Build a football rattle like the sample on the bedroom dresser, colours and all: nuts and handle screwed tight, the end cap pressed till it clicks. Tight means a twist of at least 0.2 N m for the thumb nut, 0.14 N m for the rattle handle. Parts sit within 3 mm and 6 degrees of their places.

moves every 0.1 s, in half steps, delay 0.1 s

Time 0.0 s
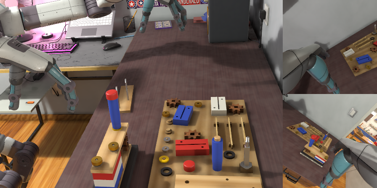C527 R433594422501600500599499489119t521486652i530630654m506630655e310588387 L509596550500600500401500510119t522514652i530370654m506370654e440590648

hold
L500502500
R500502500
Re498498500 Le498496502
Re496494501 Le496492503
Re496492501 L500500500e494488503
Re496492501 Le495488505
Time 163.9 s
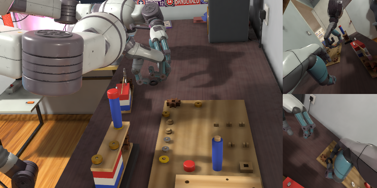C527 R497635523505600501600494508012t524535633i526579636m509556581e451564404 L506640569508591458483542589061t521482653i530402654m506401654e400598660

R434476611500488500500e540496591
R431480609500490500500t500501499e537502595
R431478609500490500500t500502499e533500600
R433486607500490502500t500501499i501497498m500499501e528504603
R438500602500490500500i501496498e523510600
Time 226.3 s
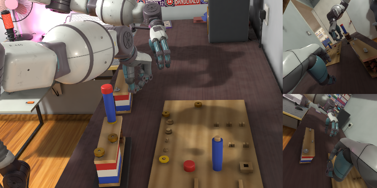C527 R487632508502600506559494580004t524539634i527572636m509555579e419557383 L506639569508591458483543589061t521482653i530402654m506401654e398580647

R462482586498558498500
R458480598498566498500
R456486609498572498500e530602627
R455498605498572498500e527602644
R464524575498552498500e513580613
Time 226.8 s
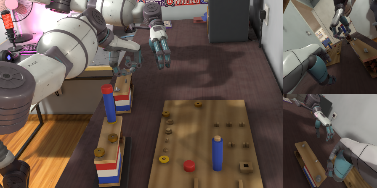C527 R477628530504600504592494538004t524539634i527572636m509555579e422579401 L506639569508591458483542589061t521482653i530402654m506401654e398580647

R482540538497526496500e501546563
R495538509e495522521
R498518500498502498500e497508509
hold
hold
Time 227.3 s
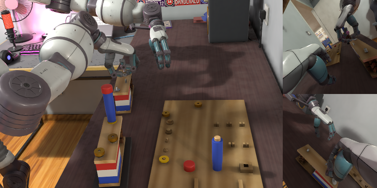C527 R474634537506600502598493521004t524539634i527572636m509555579e423591417 L506639568508591458483542589061t521482653i530402654m506401654e398580648

hold
hold
hold
hold
hold
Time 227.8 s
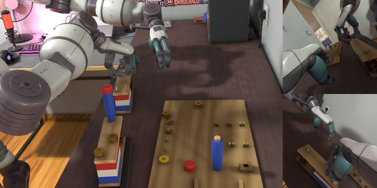C527 R473634537506600502598493521004t524539634i527572636m509555579e423591417 L506639569508591458483543589061t521482653i530402654m506401654e398580647

hold
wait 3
R498502500
hold
hold
hold
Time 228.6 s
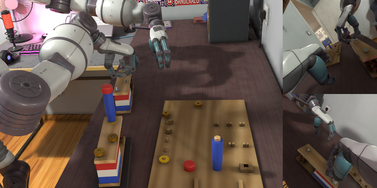C527 R473635538506600502598493521004t524539634i527572636m509555579e422591417 L506639569508591458483542589061t521482653i530402654m506401654e398580647

R502506502499500496500
R502512502496500490500
R502518502
R502516500
R500514500
R500510500
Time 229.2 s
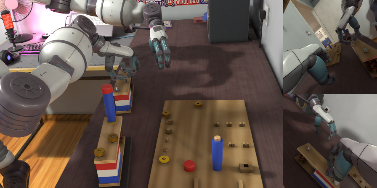C527 R474637538510599500597490521004t524539634i527572636m509555579e422593418 L506639569508591458483543589061t521482653i530402654m506401654e398580647

hold
R500502500
hold
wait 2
R500508500
R500514500
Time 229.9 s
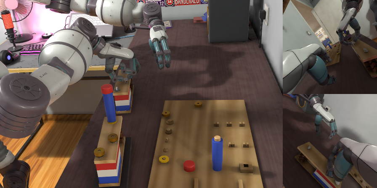C527 R474639538511599500597490521004t524539634i527572636m509555579e421593418 L506639569508591458483542589061t521482653i530402654m506401654e398580647

R498518500
R500512500
R500508500
hold
hold
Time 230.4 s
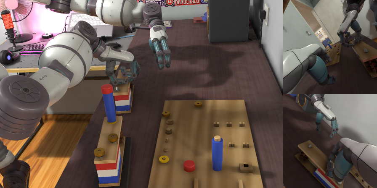C527 R474641538511599500597490521004t524539634i527572636m509555579e420594418 L506639569508591458483542589061t521482653i530402654m506401654e398580647

hold
hold
Rt500502499i500498499
Rt500500501i500499500
Rt500499500i500501500
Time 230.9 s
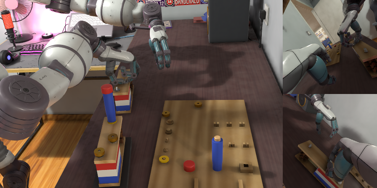C527 R474642538510599500597490521004t524539634i527572636m509555579e420594418 L506639569508591458483542589061t521482653i530402654m506401654e398580647

hold
Rt500498500i500502500
R500496500500498500500t500497500i500502500
R501472494500496500500t500493501i499505500m500500501e512480490
R507446481500492500500t500490500i499510499m500499506e515464471
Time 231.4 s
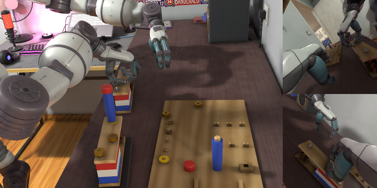C527 R474641538510599500597490522007t524537633i527574636m509555579e420594418 L506639569508591458483542589061t521482653i530402654m506401654e398580647

R519446442500472500500t500490500i498512499m500500507e498440417
R530468400500448502500t500493500i499510499m500500507e475418366
R538490368501434504500t500498500m500500507e457400341
R540498363503432504500t500501500m500500506e453394356
R538500376503438504500m500499505
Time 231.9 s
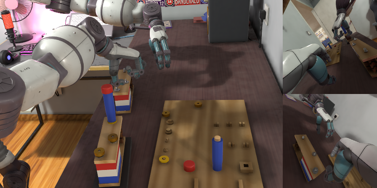C527 R480633518509600502583491555024t524527634i525588635m509555589e418579396 L506640568508591458483542589061t521482653i530402654m506401654e398581648

R532500393503444504500m500500503
R530502404503450504500
R531500409503454504500
R530502412501458504500
R528504416501458504500
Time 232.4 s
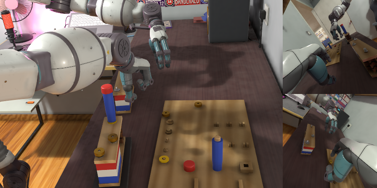C527 R487633493506600506551492586023t524528634i525588635m509555593e411557375 L506639569508590458483543589061t521482653i530402654m506401654e398580648

R528504414500456502500
R530502414500454502500e483526497
R529502410498452502500e485550507
R531504395499446504500
R536508380498438502500
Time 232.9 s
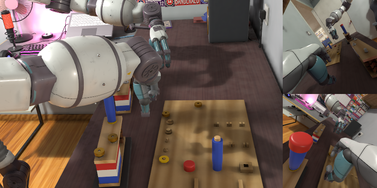C527 R494633471503600507514493599023t524528634i525588635m509555593e407558372 L506639569508591458483542589061t521482653i530402654m506401654e398580647

R540518378498436502500
R536536390496440503500
R525562421496456503500
R516576451496472503500e534520545
R506578477496486503500
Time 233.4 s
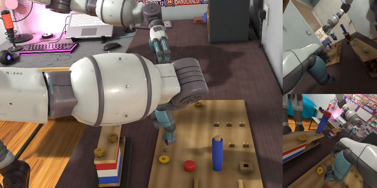C527 R502639446499600507471493595023t524528634i525588635m509555593e414564381 L506640569508591458483542589061t521482653i530402654m506401654e398580648

R503566491496494501500
R498542498
R498518500
hold
hold
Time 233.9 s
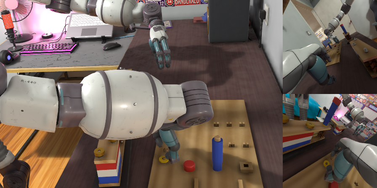C527 R503653443498600506465494593023t524528634i525588635m509555593e417568386 L506639569508591458483542589061t521482653i530402654m506401654e398580648

hold
hold
hold
R498516498
R495530497
R496536499
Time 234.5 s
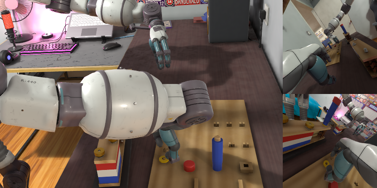C527 R503653443498600505465494593023t524528634i525588635m509555593e417569387 L506639569508591458483543589061t521482653i530402654m506401654e398580647

R500526498
R500514500
hold
hold
hold
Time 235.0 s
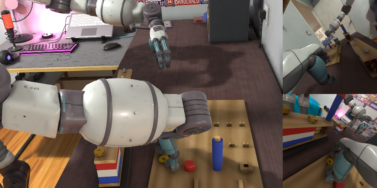C527 R502659443498600505465494593023t524528634i525588635m509555593e417571388 L506639569508591458483542589061t521482653i530402654m506401654e398580648

hold
Rt500504500i500497500
Rt500505500i500495500
hold
Ri500495500
Ri501495500
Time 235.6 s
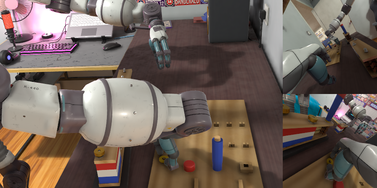C527 R502659443498600505465494593016t524533634i526583635m509555593e417571388 L506639569508591458483542589061t521482653i530402654m506401654e398580647

Rt500501499i501495500
Rt500502499i501495500
Rt500504500i500495500
Ri500495500
Rt500499500i499500500
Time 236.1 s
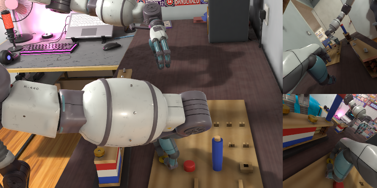C527 R502659443498600505465494593010t524535633i526576635m509555593e417571388 L506639569508591458483543589061t521482653i530402654m506401654e398580647

Rt500501499i500499499m500500499
Rt500503498i500498498m500500496
Rt500503499
Rt500503499i500496499m500500496
Rt501504499i501495499m500500496
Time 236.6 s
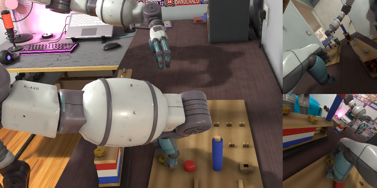C527 R502659443498600505465494593009t524536633i526576635m509555589e417571388 L506639569508591458483542589061t521482653i530402654m506401654e398580647

Rm500500496
Rm500500496
R500500500
R500492500t500504498m500500496
R500478500
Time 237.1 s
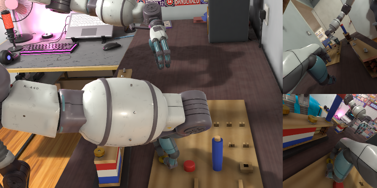C527 R502659443498600505465494593009t525536633i527576636m509555584e417571388 L506639569508591458483542589061t521482653i530402654m506401654e398580647

R502452500e497474480
R499432506500504500500m500501497e493464473
R492418534500516500500e481464461
R482416570500532500500e470470456 L500500500
R472432600500548500500e466478457
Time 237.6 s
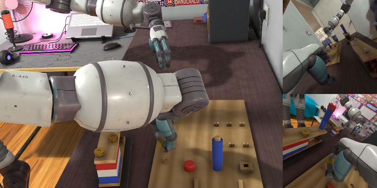C527 R501644447499600505472495596010t525536633i527576636m509556579e415565383 L506639569508590458483543589061t521482653i530402654m506401654e398580648

R469450617502556500500e467484463
R467464625502560502500e477488471
R465468628504560499500e489486482
R470466619504556499500
R472468608504550497500
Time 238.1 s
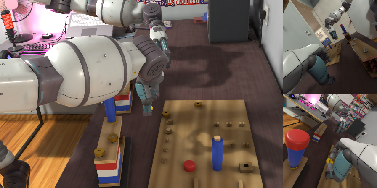C527 R494633476501600504520496598010t525536633i527576636m509556579e410560375 L506640568508591458483543589061t521482653i530402654m506401654e398581648

R472474600502546500500
R472474600502546500500e516516522
R475474602502546500500
R473474606502550498500
R472472612500552498500
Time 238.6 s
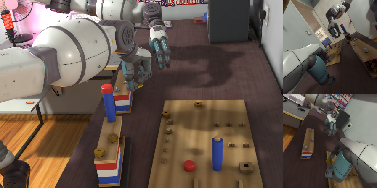C527 R487626501502600504557495582010t524536633i527576636m509556579e413561379 L506639569508591458483543589061t521482653i530402654m506401654e398580647

R470468621500556498500
R471466625500558498500
R469466629500560498500e565556631
R470466631498562498500e569548653
R469472629498562498500e563544670
